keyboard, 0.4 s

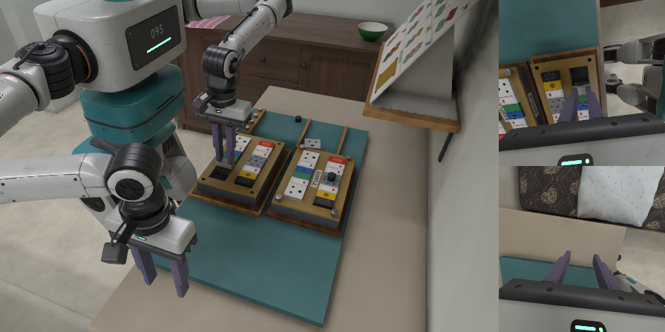R -149 558 348, 0 100 0, -93 0 37, 56. L -64 566 716, -1 100 1, -93 -1 37, 20. Base. Camera 658, 0 64 77, 100 0 0

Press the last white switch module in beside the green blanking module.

L> r1
